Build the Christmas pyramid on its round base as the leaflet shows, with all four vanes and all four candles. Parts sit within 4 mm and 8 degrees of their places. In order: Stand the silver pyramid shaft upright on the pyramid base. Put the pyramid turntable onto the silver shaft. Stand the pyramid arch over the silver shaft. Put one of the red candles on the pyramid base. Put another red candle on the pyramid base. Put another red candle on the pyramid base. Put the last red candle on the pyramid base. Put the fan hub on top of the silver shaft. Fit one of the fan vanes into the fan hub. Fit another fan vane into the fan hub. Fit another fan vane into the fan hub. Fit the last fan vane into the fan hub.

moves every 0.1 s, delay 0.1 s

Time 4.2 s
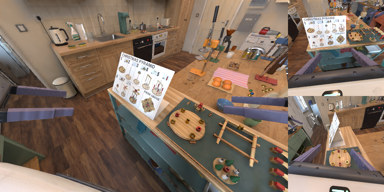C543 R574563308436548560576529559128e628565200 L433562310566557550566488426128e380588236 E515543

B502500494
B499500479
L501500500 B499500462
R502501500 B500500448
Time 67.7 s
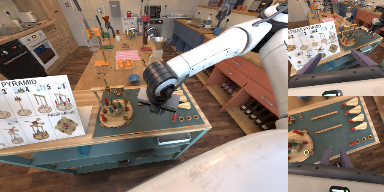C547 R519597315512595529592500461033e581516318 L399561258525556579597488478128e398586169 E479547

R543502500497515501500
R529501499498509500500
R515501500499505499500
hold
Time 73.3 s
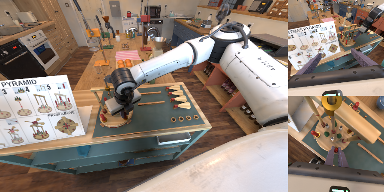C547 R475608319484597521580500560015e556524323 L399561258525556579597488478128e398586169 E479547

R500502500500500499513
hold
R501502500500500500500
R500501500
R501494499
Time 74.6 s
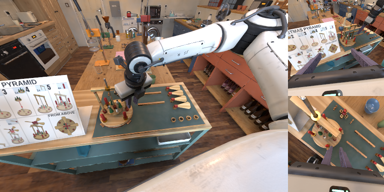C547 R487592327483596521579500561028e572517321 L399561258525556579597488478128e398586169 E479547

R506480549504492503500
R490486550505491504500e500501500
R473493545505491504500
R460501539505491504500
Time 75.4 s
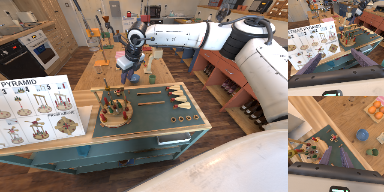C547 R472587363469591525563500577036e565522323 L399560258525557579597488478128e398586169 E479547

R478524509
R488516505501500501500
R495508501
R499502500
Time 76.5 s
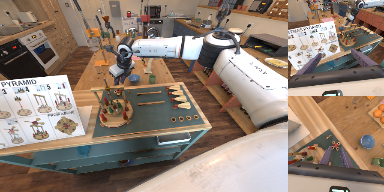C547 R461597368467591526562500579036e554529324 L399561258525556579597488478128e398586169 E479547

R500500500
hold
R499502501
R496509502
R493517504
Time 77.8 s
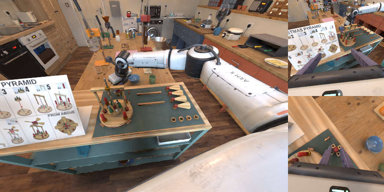C547 R456612372467591526562500579034e545538323 L399561258525556579597488478128e398586169 E479547

hold
hold
hold
R500498500
R500491500
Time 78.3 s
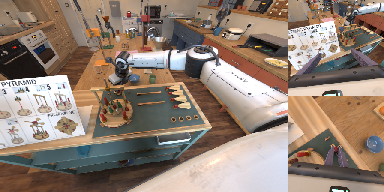C547 R456612372467591526562500579016e545538323 L399561258525556579597488478128e398586169 E479547

R499481500
R497468498
R495458495
R492451491500499500500e497471497
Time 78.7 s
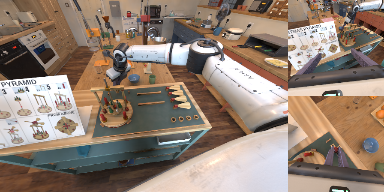C547 R455601371467591526562500578016e546534323 L399561258525556579597488478128e398586169 E479547

R489448487e493472496
R489447483500499500500e494474495
R490449480500499500500e494474494
R492450477500498500500e496474493
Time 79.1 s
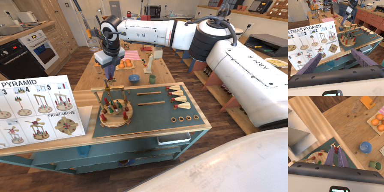C547 R450579365466590526561500579016e544522322 L399561258525556579597488478128e398587169 E479547

R493452472e497474492
R496454468500498500500e500475492
R500457465e503476492
R506463462499499500500e509476492
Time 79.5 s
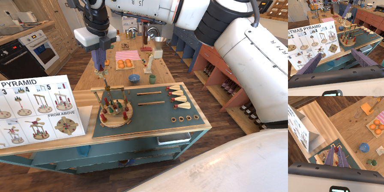C547 R448557352466590526559499581016e543510318 L399561258525556579597488478128e398586169 E479547

R510470461
R511480468
R510491478
R505498489
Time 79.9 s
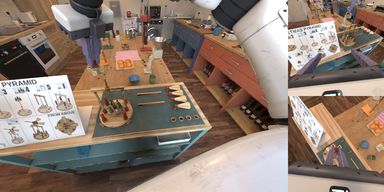C547 R452546337465590525558500581016e548501315 L399561258525556579597488478128e398586169 E479547

hold
hold
hold
hold
R509501495
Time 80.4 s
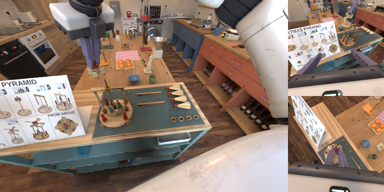C547 R453545335466591524558500581016e549501315 L399561258525556579597488478128e398586169 E479547

R517502491
R516505491500499499500
R511510493
R505512497
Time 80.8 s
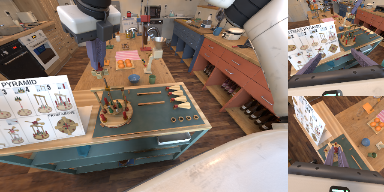C547 R458547332466591525558500582016e554501316 L399561258525556579597488478128e398586169 E479547

R501511499
R500510500
R500510501
R500510501
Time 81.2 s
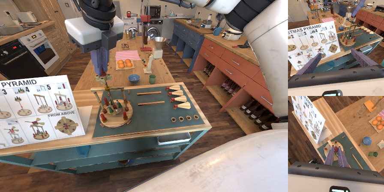C547 R459551331466591524557500582016e556502317 L399561258525556579597488478128e398586169 E479547

R500509500
R500505500
hold
R500500500
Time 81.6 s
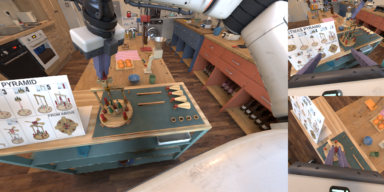C547 R459555331466591524557499582016e556504317 L399561258525556579597488478128e398586169 E479547

hold
R500500500500500500515
hold
hold
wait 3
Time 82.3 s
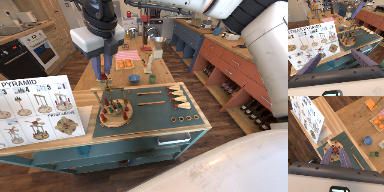C547 R459555331466591524557500582031e556504317 L399561258525556579597488478128e398586169 E479547

R500498499
R503490497
R507482496
R513480498
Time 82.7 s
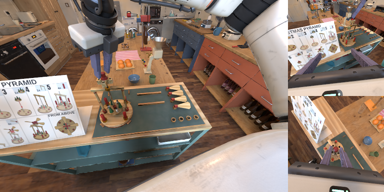C547 R460552330466591524557500582031e557503317 L399561258525556579597488478128e398586169 E479547

R519482503
R530489514500499500500
R540498524500497500500
R546506528500494500500
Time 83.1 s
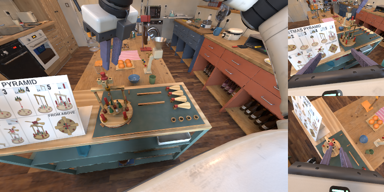C547 R471546334466591524556499583031e565502316 L399561258525556579597488478128e398586169 E479547

R547511529500492500500
R545515528500491500500e540521496
R544518527500490499500e536521494
R543522527500488499500e532522493
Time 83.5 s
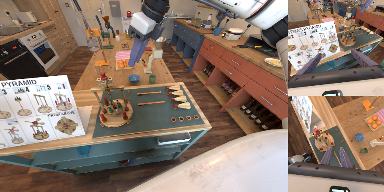C547 R492551347462591519545500589031e584511315 L399561258525556579597488478128e398586169 E479547

R542525526500486500500e529522492
R541526525500485500500
R541528525500485500500
R540530524500485499500
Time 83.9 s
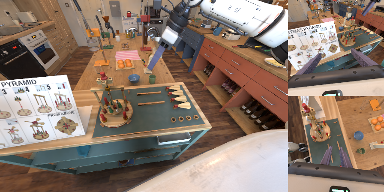C547 R511562358459591511525500597031e597521312 L399561258525556579597488478128e398586169 E479547

R539532523500485499500
R538533522501486500500
R537535522501488500500
R537536522500489499500
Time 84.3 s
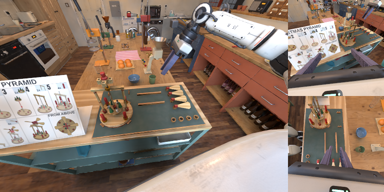C547 R528577368457590502504500600031e603529310 L399561258525556579597488478128e398586169 E479547

R536537521500490499500
R533537520501492500500
R531536518501494500500
R524529514
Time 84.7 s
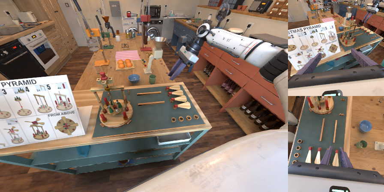C547 R544593377457590495490500599031e602535311 L399561258525556579597488478128e398586169 E479547

R515520509501499499500e496503504
R507509505
R502501502
hold
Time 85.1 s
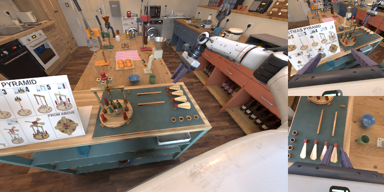C547 R550601381458591495488500599031e600538312 L399561258525556579597488478128e398586169 E479547

hold
R496509499
R492517498
R491520498
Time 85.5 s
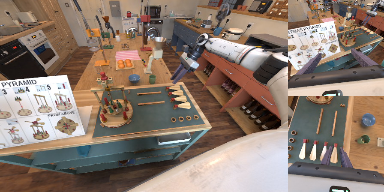C547 R549603380458591495488500599031e600538312 L399561258525556579597488478128e398586169 E479547

R491520499
R492518499
R493515499
R494513500
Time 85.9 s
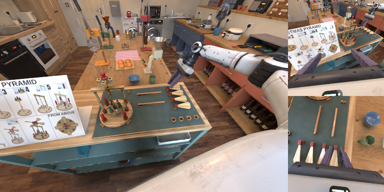C547 R545612380458591495488500599031e599542313 L399561258525556579597488478128e398586169 E479547

R495512499500501500469
R497507500
hold
hold
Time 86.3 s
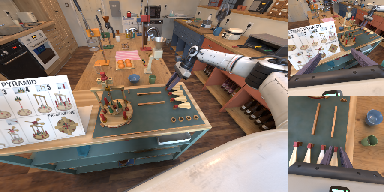C547 R543616380458591496489500599031e598544313 L399561258525556579597488478128e398586169 E479547

hold
hold
R500498500
R500491500
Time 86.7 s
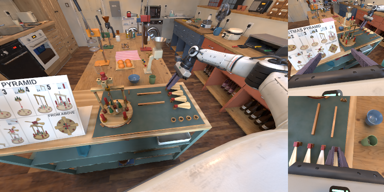C547 R543616380458591496489500599013e598544313 L399561258525556579597488478128e398586169 E479547

R499482499
R496476495500502500500
R490472490499505500500
R483467482499508499500
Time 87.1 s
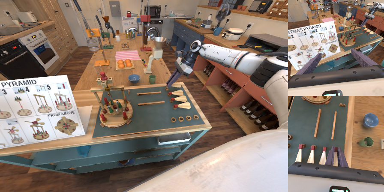C547 R542607378458591497491500600013e600541312 L399561258525556579597488478128e398586169 E479547

R477462475500511499500
R473461473500515500500
R470462473499517500500e509482492
R469463473499520500500e505483495
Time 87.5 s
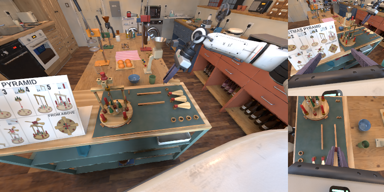C547 R531590368459591505511499599013e606535308 L399561258525556579597488478128e398586169 E479547

R468464473499523500500
R467466473499525499500
R466467473498527499500
R464468473498529499500
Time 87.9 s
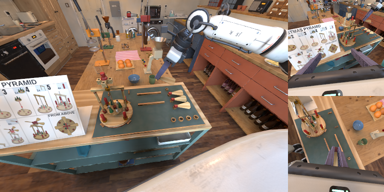C547 R516575356465592519545499589013e606528307 L399561258525557579597488478128e398586169 E479547

R464470473499530500500
R462472474499530500500e458466514
R461474474499528500500
R459477474499526500500
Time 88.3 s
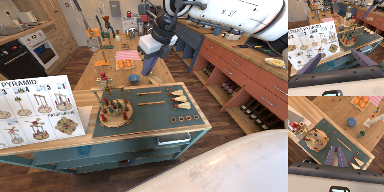C547 R500561344477592531580500561013e591515314 L399561258525557579597488478128e398586169 E479547

R457479474499524500500
R455482475499521500500
R453486476499518500500
R452491478499515501500
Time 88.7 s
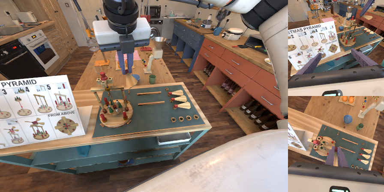C547 R480552333490593536596499530013e565502316 L399561258525557579597488478128e398586169 E479547

R454495481499512501500
R464499487500508501500
R476502492500505501500
R488502496
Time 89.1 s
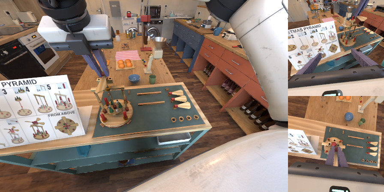C547 R463551325496593536599500513013e541497311 L399561258525557579597488478128e398586169 E479547

hold
hold
hold
hold
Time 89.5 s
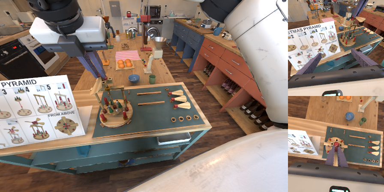C547 R461551325495593536599500512013e538497310 L399561258525556579597488478128e398586169 E479547

R500502500
R501505500500499499500
R501506500
R500505500
R500505500
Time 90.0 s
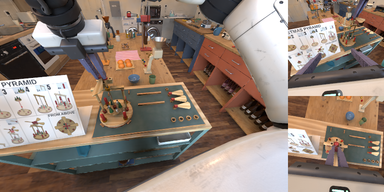C547 R461553325496593536599499513013e538498311 L399561258525556579597488478128e398586169 E479547

R500505500
R500505500
R500505500500501500500
R500505500
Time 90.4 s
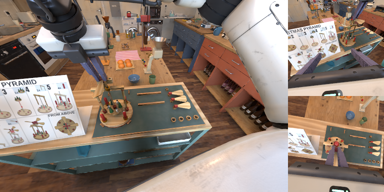C547 R461555325496593536599499513013e538499311 L399561258525556579597488478128e398586169 E479547

R499505500
hold
R500501500
hold
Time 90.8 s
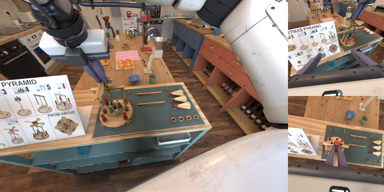C547 R460557325496593536599499512013e537499312 L399561258525556579597488478128e398586169 E479547

hold
R500500500500501500512
hold
hold
hold
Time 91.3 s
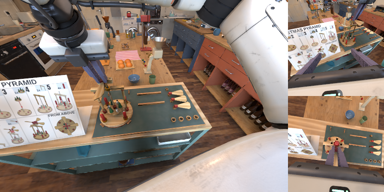C547 R461557325496593536599500511013e537499312 L399561258525556579597488478128e398586169 E479547

hold
hold
R500495498
R501485494
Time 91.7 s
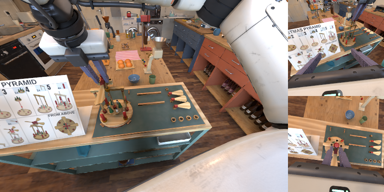C547 R461557325496593536599499511025e537499312 L399561258525556579597488478128e398586169 E479547

R504477491
R509474489
R521484493500502500500e518488497
R538502501500507500500
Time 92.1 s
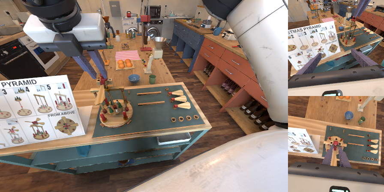C547 R463548321496593536599500511025e539495310 L399561258525556579597488478128e398586169 E479547

R549517509499513500500
R552526515499518500500
R550531519499522500507
R548532520499526499500
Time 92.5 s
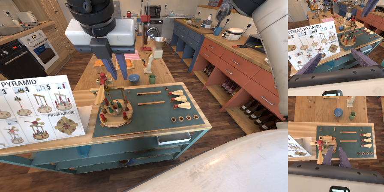C547 R482553324502593536600500493025e554496313 L399560258525556579597488478128e398586169 E479547

R546531521499529499500
R543530522499530500500
R540529522499531500500
R538528522499531500500
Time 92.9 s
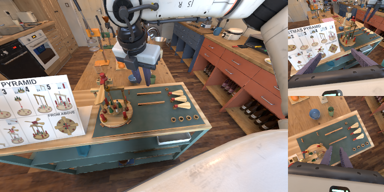C547 R503568334516594530588500452032e567503316 L399561258525556579597488478128e398586169 E479547

R537529524499531500500
R537530526499531501500e516515503
R537530529500530501500e515514502
R536531531500527501500
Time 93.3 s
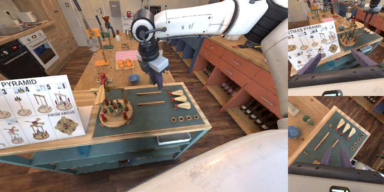C547 R520581344527595517555499417032e575510318 L399561258525556579597488478128e398586169 E479547

R534531533500523500500
R533530535501519500500
R527525531501514501500
R519517524501509501500
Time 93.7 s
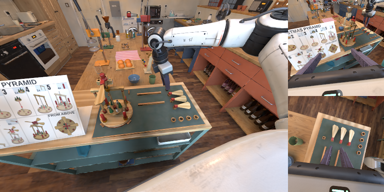C547 R536595359531595506521499402032e580518319 L399561258525556579597488478128e398586169 E479547

R510510514501504500500
R503504505
hold
hold
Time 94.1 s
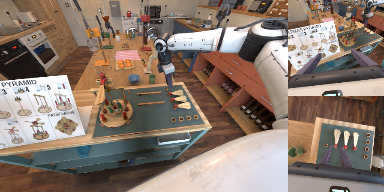C547 R541600365531595503512500401032e580522320 L399561258525556579597488478128e398586169 E479547

R499499501500500500500
hold
R500500500
R502505500
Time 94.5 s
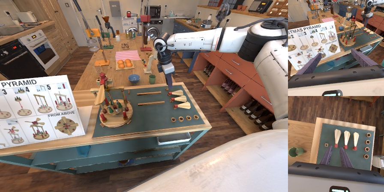C547 R541600366531595504512500401032e580522320 L399561258525556579597488478128e398586169 E479547

R504514500
R506520500
R507521500
R506519501
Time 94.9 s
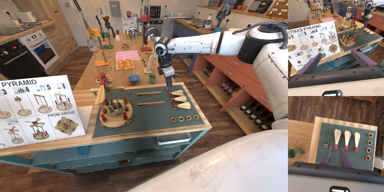C547 R543605366531595504512500401032e581524320 L399561258525556579597488478128e398586169 E479547

R505517501
R505515501
R505514500
R503510500500500500468
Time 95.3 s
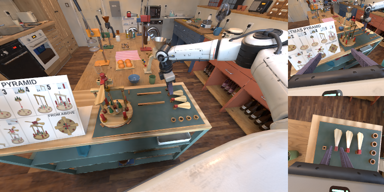C547 R545613366531595504512500401032e582528320 L399561258525556579597488478128e398586169 E479547

R501504500
hold
R500500500
hold
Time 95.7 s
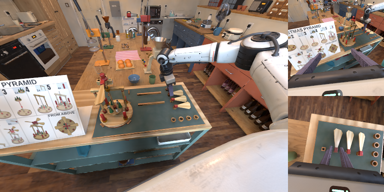C547 R546616366531595504512500401031e582529320 L399561258525556579597488478128e398586169 E479547

hold
hold
hold
R500495500
R500485500
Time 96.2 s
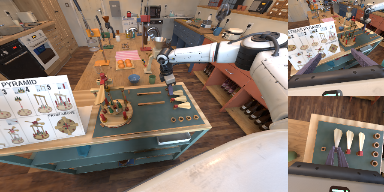C547 R546616366531595504512500401013e582529320 L399561258525556579597488478128e398586169 E479547

R495477499500498500500
R485474498500495500500e493485500
R474471495500490500500
R462466491500485499500
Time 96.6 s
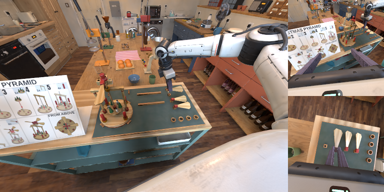C547 R541605366531595506518500402013e581525320 L399561258525556579597488478128e398587169 E479547

R456464489500479499500
R454464488500474499500
R456466487500472499500
R459468486500470499500
